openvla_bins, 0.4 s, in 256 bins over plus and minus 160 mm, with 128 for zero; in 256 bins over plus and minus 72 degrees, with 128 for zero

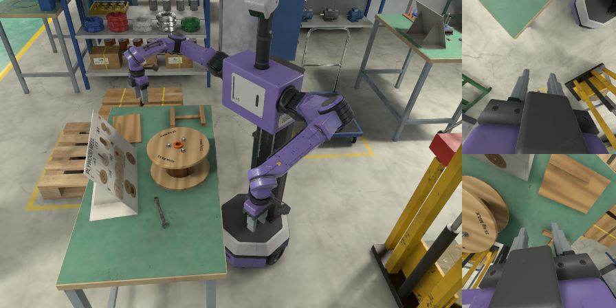R -428 -269 1601, -3 76 65, -71 -48 52, 49. L 85 230 1118, -3 75 66, 70 -45 55, 40. Base. Camera 1981, 3 -75 -66

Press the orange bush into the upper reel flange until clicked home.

103 135 117 92 122 118 134 128 128 128 128 128 128 109 128 128 128
